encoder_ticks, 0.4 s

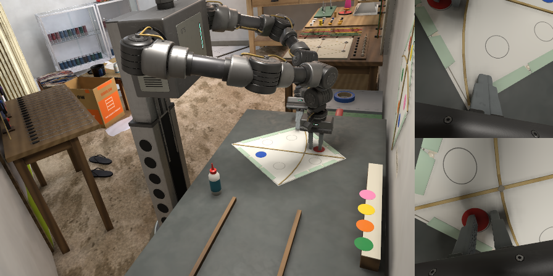R joints 75 -10 -99 43 -75 -5 57, 569 4 14, -1 0 -100, -100 7 1, 22. L joints 69 39 -100 95 -42 6 48, 487 142 16, -4 -57 -82, -100 6 0, 0. Torso joints 756. Base. Camera 651 -1077 713, -38 78 -50, 92 36 -14
2903,1934,921,2535,1190,1994,2701,22,2834,2490,916,3124,1571,2113,2590,0,756,0,0,2048

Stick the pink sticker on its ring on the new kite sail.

2916,1931,925,2526,1179,2003,2696,22,2832,2487,913,3121,1570,2111,2587,0,755,0,0,2048
